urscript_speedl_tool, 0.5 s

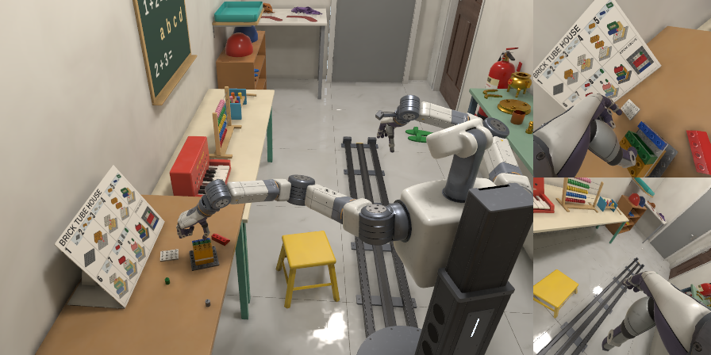R 458 842 1481, 0 100 0, -18 0 98, 96, tips 15 -12 123, 21 106 124, 4 106 125, -13 107 122, -28 104 102. L -276 976 1094, -2 100 -1, 99 2 -10, 45, tips 15 -6 122, 15 -89 125, 7 -44 74, -10 -40 66, -22 -39 59. Base. Camera 1076, -1 56 83, 100 2 0

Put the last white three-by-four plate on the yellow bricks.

speedl(in_tool([0.000, 0.000, 0.000, 0.00, 0.00, 0.00]), a=5) # right
rq_move(0) # right
set_thumb([0.000, 0.000, 0.000]) # right
set_index([0.000, 0.000, 0.000]) # right
set_middle([0.000, 0.000, 0.000]) # right
set_ring([0.000, 0.000, 0.000]) # right
set_little([0.000, 0.000, 0.000]) # right
speedl(in_tool([-0.006, -0.085, 0.022, 0.07, -0.07, 1.12]), a=5) # left
rq_move(182) # left
set_thumb([0.002, -0.021, -0.020]) # left
set_index([0.003, 0.024, -0.024]) # left
set_middle([0.000, 0.000, 0.000]) # left
set_ring([0.000, 0.000, 0.000]) # left
set_little([0.000, 0.000, 0.000]) # left
set_base([0.000, 0.000, 0.000])
